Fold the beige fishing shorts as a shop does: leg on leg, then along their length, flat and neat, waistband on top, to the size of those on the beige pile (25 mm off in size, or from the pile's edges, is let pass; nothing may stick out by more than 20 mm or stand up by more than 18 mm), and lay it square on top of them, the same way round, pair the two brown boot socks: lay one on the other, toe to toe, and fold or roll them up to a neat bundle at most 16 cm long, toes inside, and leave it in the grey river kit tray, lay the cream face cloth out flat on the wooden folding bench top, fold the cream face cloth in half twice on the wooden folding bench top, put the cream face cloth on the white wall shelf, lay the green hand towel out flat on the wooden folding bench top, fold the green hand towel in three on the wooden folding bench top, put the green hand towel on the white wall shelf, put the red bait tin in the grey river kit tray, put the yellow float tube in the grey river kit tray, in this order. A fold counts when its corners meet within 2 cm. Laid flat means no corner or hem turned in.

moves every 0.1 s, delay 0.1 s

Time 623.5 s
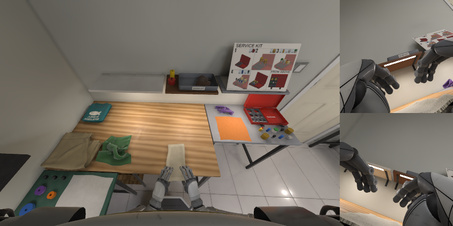C548 R519699298463549579502415553074t511505634i525594635m507595635r489595631e599638237 L500699296544548575497585447078t511498634i525404636m506405635r489403631e412642232 E500548

R500502498t501504500i500495500m500495500r500495500 L500502498t500498500i500504500m500505500r500505500
R500502498t501504500i500495500m500495500r500495500 L500502498t500498500i500504500m500505500r500505500
R499502498t501504500i500495500m500495500r500495500 L499502498t500498500i500504500m500505500r500505500
R499502497t501505500i500495500m500495500r500495500 L499502498t500498500i500505500m500505500r500505500
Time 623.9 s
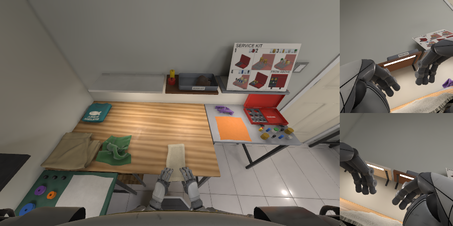C548 R519700298463549579502415553063t512509634i525588635m507588635r489589631e598638237 L500700296545548575497585447070t511496634i525409636m506411635r489410631e413643232 E500548

R500502497t501505500i500495500m500495500r500495500 L500502497t500498500i500505500m500505500r500505500
Rt501505500i500495500m500495500r500495500 L500502497t500498500i500505500m500505500r500505500
R500502498t501505500i500495500m500495500r500495500 L500502498t501497500i500505500m500505500r500505500
R500502497t501505500i500495500m500495500r500495500 L500502498i500505500m500505500r500505500
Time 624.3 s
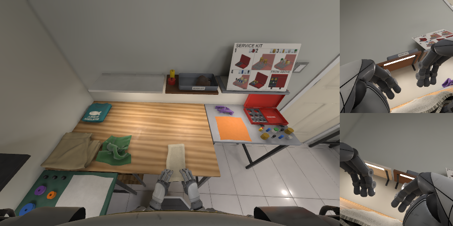C548 R519701297463549579502415553049t513516634i525581636m507581635r489582631e597639237 L500701295544548575497585447060t511493634i525416636m506418635r489417632e414643232 E500548

R500502497t501504500i500495500m500495500r500495500 L500502498t501497500i500505500m500505500r500505500
R500502498t501504500i500495500m500495500r500495500 L499502498t501496500i500506500m500505500r500505500
R499502498t501504500i500495500m500495500r500495500 L499502498t501496500i500506500m500505500r500505500
R499502498t501504500i500495500m500495500r500495500 L500502498t501495500i500506500m500505500r500505500
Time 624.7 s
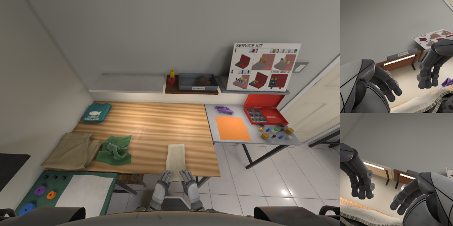C548 R519702296463549579502415553039t514520634i525575636m507576635r489576631e597639237 L500702295545548575497585447051t512490634i525421636m506424635r489422631e415643232 E500548

R500502498t501504500i500495500m500495500r500495500 L500501498t501494500i500506500m500505500r500505500
R500501497t501504500i500494500m500495500r500495500 L499501498t501493500i500506500m500505500r500505500
R500501497t501504500i500494500m500495500r500495500 L499502498t501493500i500506500m500505500r500505500
R499502498t501504500i500494500m500495500r500495500 L500503498t501493500i500506500m500505500r500506500
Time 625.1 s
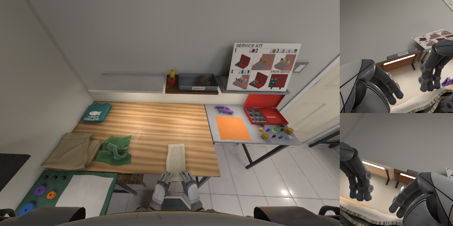C548 R519703296463549579502415553028t514525634i525569636m507569635r489570631e596639236 L500703294544548575497585447037t513483634i525429636m506430635r489429632e415643232 E500548

R499502498t501504500i500494500m500495500r500495500 L500502498t501493500i500506500m500505500r500506500
R500502498t501504501i500494500m500495500r500495500 L499502498t501493500i500506500m500505500r500506500
R500502497t501504501i500494500m500495500r500494500 L499502497t501493500i500506500m500505500r500506500
R500502497t501505500i500494500m500495500r500494500 L500502497t501493500i500506500m500505500r500506500
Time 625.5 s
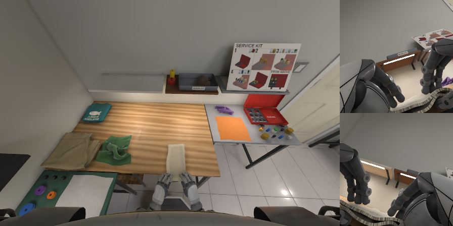C548 R519704295463549579502415553016t515530634i525561636m507563636r489564632e595640236 L500704294544548575497585447022t514475634i525437636m506437636r489436632e416643232 E500548

R500502498t501507500i500494500m500494500r500494500 L500502498t501493500i500507500m500505500r500506500
R500502498t501507500i500493499m500494500r500494500 L500502498t501494500i500507500m500506500r500506500
R500502498t501506500m500493499r500493499 L500502498t501494500i500507499m500506500r500506500
R500503498t501508499m500492498r500497499 L500502498t501494500m500506500r500505499
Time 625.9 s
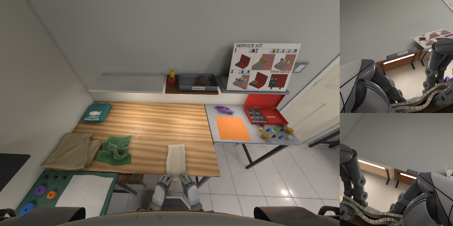C548 R519705294463548579502415553006t516535635i526555636m507559637r489559633e595640236 L500705293544548575497585447007t516467635i525444636m506443636r489443632e417644232 E500548

R500504498t501512497i498494498m499494497r500494498 L499502498t501493500m500505499
Rt503529489i495484493m499489494r500493497 Lt501488497i498506498m500505497
Rt506543479i492476488m498484491r500490496 L500500500t504470489i495515493m499511494r500501500
Rt507546475i491474486m498482490r500490495 Lt506456479i493523488m498516491
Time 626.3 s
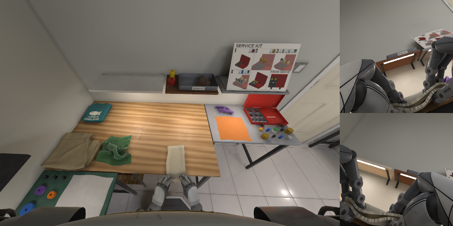C548 R519705294463548579502415552003t516537635i526554636m507558637r489558633e594640236 L500706292545548575497585447004t516466636i525447635m507445637r489448631e417644232 E500548

Rt507546475 Lt507452475i491525487m498518490
Rt506545475 Lt507453475i490522488
Rt506545475i491474486m497484492r500499500 Lt507453475i491524487
Rt506545475 Lt507453475
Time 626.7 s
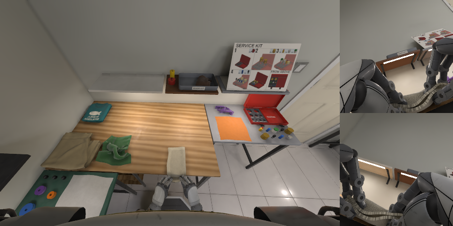C548 R519706294463549579502415553000t517539635i526554636m509555636r489549629e594640236 L500706292544548575497585447001t516464635i526449635m508444637r489449631e417644232 E500548

Rt506545475 Lt507452475
Rt506545475r500499500 Lt507452475
Rt506545475 Lt507453475
Rt506545475 Lt507453475
R499497500499500500500t506545475r500498499 L500497499499500500500t507453475
R499495499498500501500t506545475 L500495498498500500500t507453475
R499492499496500501500t506545475 L499492498496500500500t507453475
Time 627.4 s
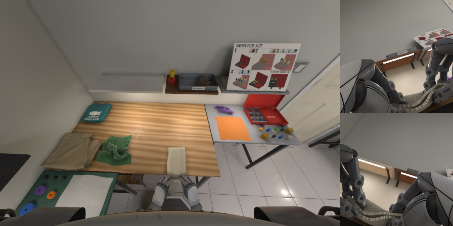C548 R519705293463549579502416554000t517539635i526554636m509555636r489548629e594640235 L500705292544549575497584446001t516464635i526448635m508444637r489449631e417644231 E500548

R500490498495500500500t506545475 L499490498495500500500t507453475
R500489499494500500500t506545475 L499489499494500500500t507452475
R500489499494500500500t506545475 L499489499494500500500t507452475
R499489500494500500500t506546475 L499489500494500500500t507452475
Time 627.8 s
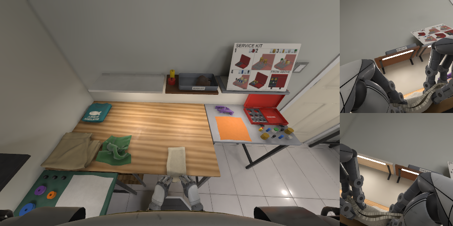C548 R519701293463556574503421562000t517539635i526554636m509555636r489548629e601637234 L500701292544556570497579439001t516464635i526448635m508444637r489449631e410641228 E500548

R500490501494500501500t507546475 L499489502493500500500t507452475
R500490503493500501500t507546475 L500490504493500500500t507452474
R500490505493500500500t507546475 L500490505493500500500t507452474
R500489506493500500500t507546475m496483491 L499490505493500500500t507452474
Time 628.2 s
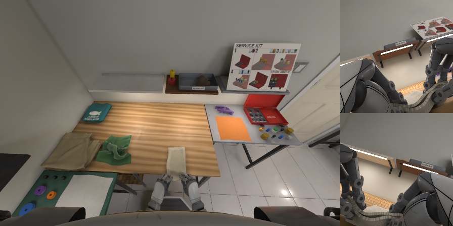C548 R519697294462563568503427569000t517539635i526554636m509555636r489548629e605635233 L500698293544563564497573432001t516464635i526448635m508444637r489449631e407640226 E500548

R500489506493500501500t507546475 L499489505493500500500t507452474
R500490506493500501500t507546475 L499490506494499501500t507452474
R500490505494499500500t507546475 L500490506494499501500t507452474e498497490
R500490505494499500500t507546475 L500490506493500500500t507452474e498498489
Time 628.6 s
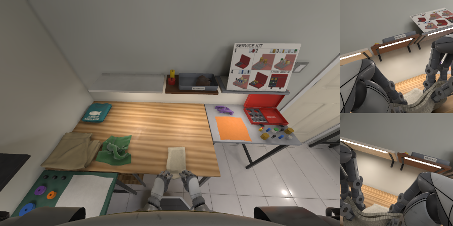C548 R519693297462570560503436577000t517540635i526554636m508555637r489548628e610632233 L500693295543570557496564424001t516464635i526449635m508444637r489449631e403638223 E500548

R500491506493500501500t507546475 L500491505493500500500t507452474
R500491506493500501500t507546475 L499491506494500500500t507452474
R500491506494500500500t507546475 L500491506494500500500t507452474
R500491507494500500500t507546475 L499491507493500500500t507452474
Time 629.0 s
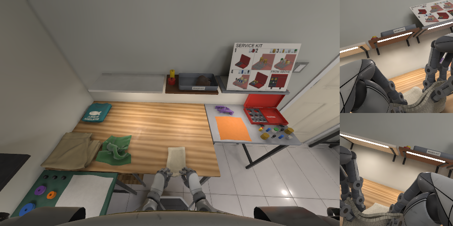C548 R519690299461575554503443582000t517540635i526554636m508555637r489548628e613630233 L499690298543575551496557418001t516464635i526449635m508444637r489449631e403638220 E500548

R500491507493500500500t507546475 L500491507493499500500t507452474
R500491507493500500500t507546475 L500491507494499500500t507452474
R501491507493500500500t507546475 L500491507494500500500t507452474
R500491507494500501500t507546475 L499491508493500501500t507452474
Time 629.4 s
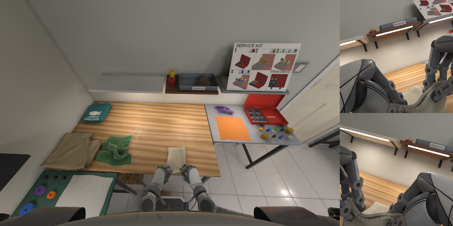C548 R519687302461580545503452588000t517540635i526554636m508555637r489547628e615629233 L500687301543580543496549413001t516464635i526449635m508444637r489449631e404638216 E500548

R500492507494500501500t507546475 L499491507493500501500t507452474
R500492508493500500500t507546475 L499491508494499500500t507452474
R500492508493500500500t507546475 L500492508494499500500t507452474e505502502
R500491508493500500500t507546475 L500492508493499500500t507452474e503502506
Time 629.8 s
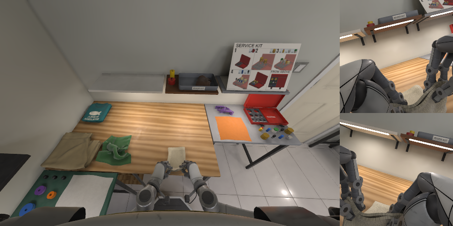C548 R519684305460584537503461592000t517540635i526554636m508555637r489547628e617628234 L499684304542584535496540408001t516464635i526449635m508445637r489449631e406638215 E500548

R500492507493501500500t507546475 L500492507493500501500t507452474e500502511
R500492507494501500500t507546475 L499492507493500501500t507452474e497502515
R500492507494500500500t507546475 L499492507493500501500t507452474
R500492508493500500500t507546475 L500493507493500501500t507452474
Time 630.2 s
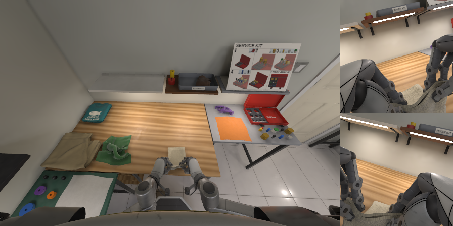C548 R519681308460587529504470595000t517540635i526554636m508555637r489547628e618627238 L500681307542587525496530405001t516464635i526449635m508445637r489449631e406639219 E500548

R500492508493500500500t507546475 L500493508493500501500t507452474
R500492508493500500500t507546475 L500492508493500500500t507452474
R500492507493500500500t507546475 L499492508493500500500t507452474
R500492507493500500500t507546475 L499493508493499501500t507452474
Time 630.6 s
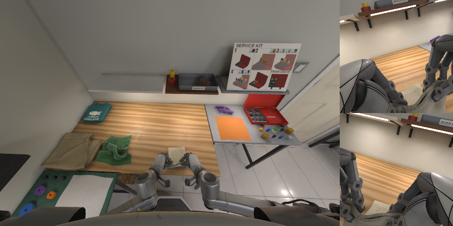C548 R519678311459589519504480598000t517540635i526554636m508555637r489548628e619625243 L500678310542589516496520402001t516464635i526449635m508445637r489449631e405639227 E500548

R500492508493500500500t507546475 L499493508492499501500t507452474
R500493508492500500500t507546474 L500493508492500501500t507452474
R500493508493500500500t507546474 L500493508493500501500t507452474
R500494506494500500500t507546475e503492519 L500494506495500500500t507452474
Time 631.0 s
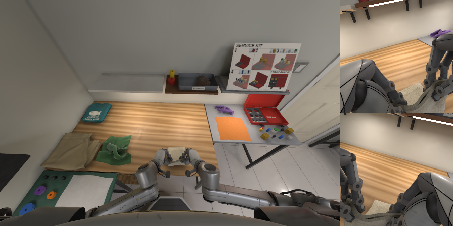C548 R519676314459591509503492600000t517540635i526554636m508555637r489547628e620623251 L500676313541591506496509400001t516464635i526449635m508445637r489449631e405640235 E500548

R501495504496500499500t507546475e503493516 L499495503496500500500t507452474
Rt507546474e501497509 L499497501t507452474
R499498499499500500500t507546474 Lt507452474
Rt507546474 L500499499t507452474
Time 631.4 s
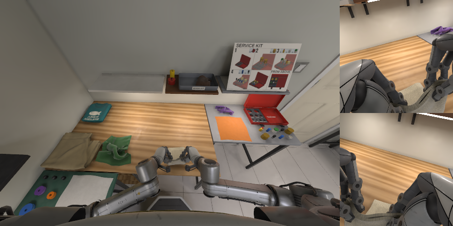C548 R519674316459591505503497600000t517540635i526554636m508555637r489547628e621621256 L500674315541591502497504400001t516464635i526449635m508445637r489449631e405640240 E500548

Rt507546474 Lt507452474
Rt507546475 Lt507452474
R500500500t507546475 L499499500499501500500t507452474
R500500502498499500500t507546474 L499499502498500500500t507452474
